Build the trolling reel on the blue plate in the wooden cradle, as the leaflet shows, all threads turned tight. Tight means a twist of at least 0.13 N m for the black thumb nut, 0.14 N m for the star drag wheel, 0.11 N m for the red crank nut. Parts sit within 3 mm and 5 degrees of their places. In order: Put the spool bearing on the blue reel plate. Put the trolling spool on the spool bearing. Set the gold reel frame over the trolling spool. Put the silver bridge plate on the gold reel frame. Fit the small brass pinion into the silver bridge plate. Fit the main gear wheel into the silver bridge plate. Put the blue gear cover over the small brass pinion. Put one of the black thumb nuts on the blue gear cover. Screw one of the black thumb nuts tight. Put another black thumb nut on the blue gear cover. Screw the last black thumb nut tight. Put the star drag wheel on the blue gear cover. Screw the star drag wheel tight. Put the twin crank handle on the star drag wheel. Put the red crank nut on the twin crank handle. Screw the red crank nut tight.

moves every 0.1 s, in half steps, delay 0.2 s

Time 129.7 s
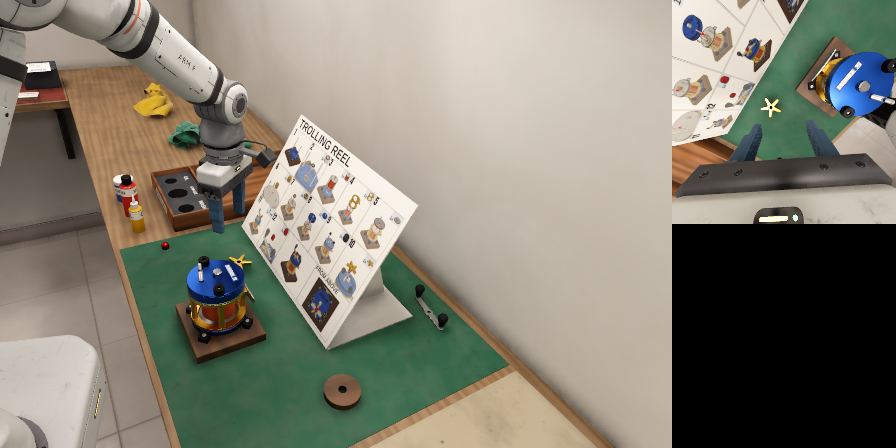C533 R458625436500600500473500404063e425513365

R507576524502428501500
R504578518500444500500
R502570513500460500500
R500552504500478500500
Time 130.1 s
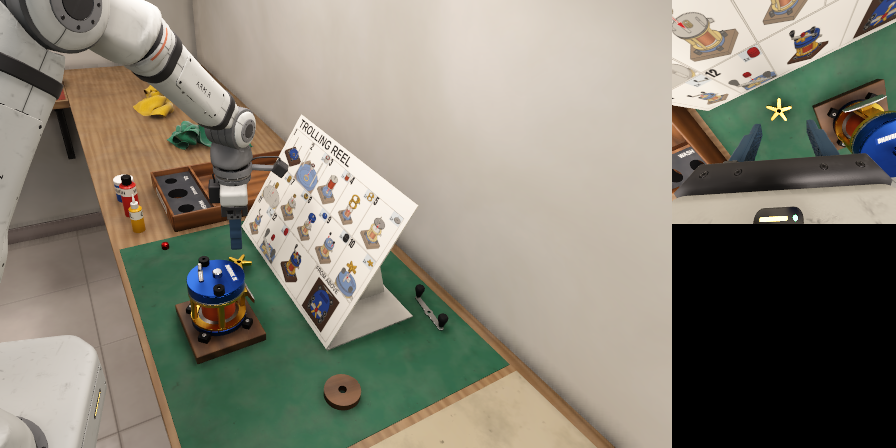C533 R460641442500600500528500404063e430521377

R500534500500490500500
R500516500
hold
hold
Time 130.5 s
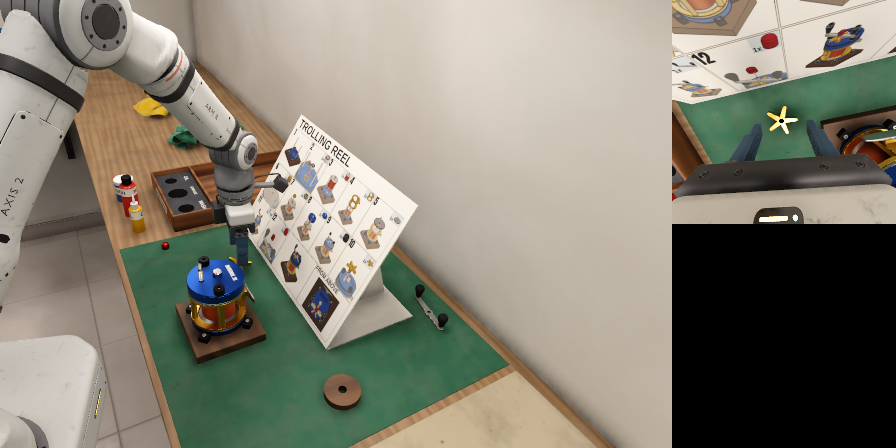C533 R460648442500600499538500408063e432525381

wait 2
R500516500
R500530500
R500536500
R500526500500500500491
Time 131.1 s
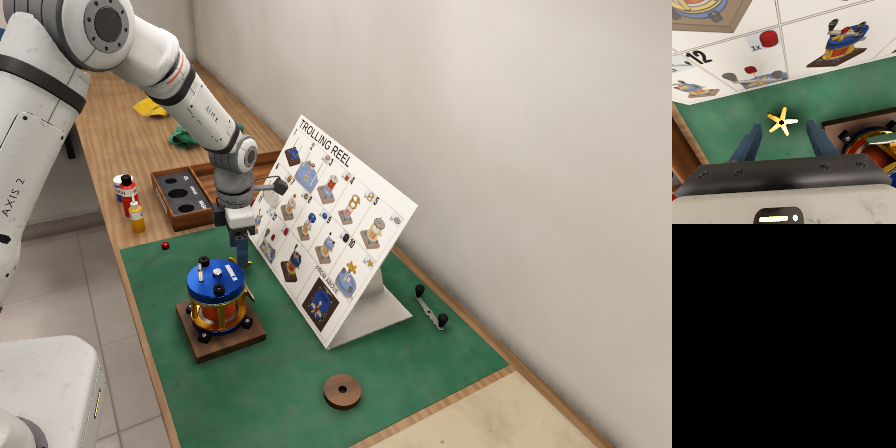C533 R460652442500600500538500407063e433527383

R499516497
R500508500
hold
hold
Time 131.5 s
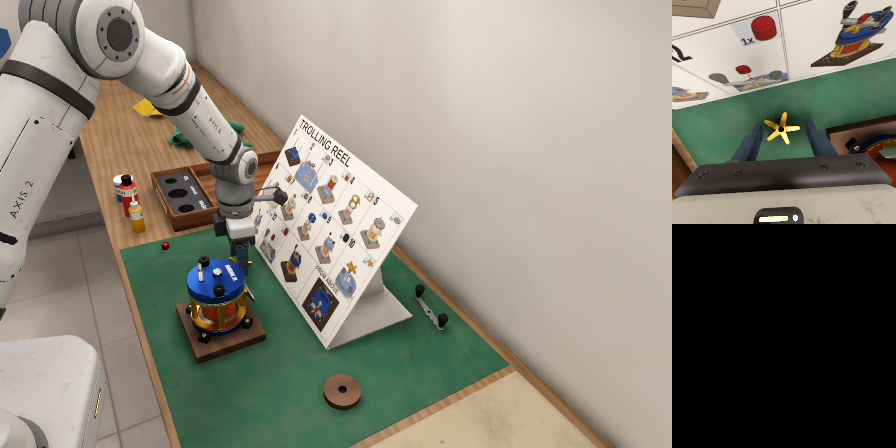C533 R460655442500600499538500407056e433529384

R500500500500500500460
R500500500500500500460
R500500500500500500460
R500500500500500500490
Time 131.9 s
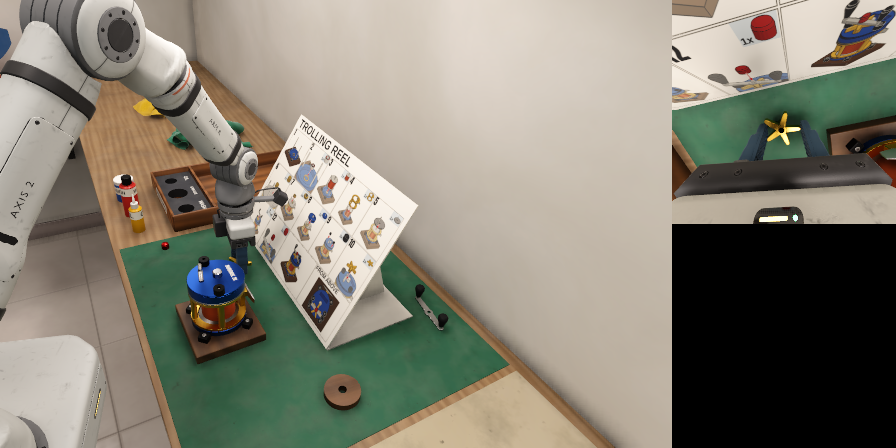C533 R460656442500600500538500407045e433529385

R500500500500500500490
R500500500500500500490
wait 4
R498480499
R499456497500498500500
R498422487501494498500
R496402473500488500500
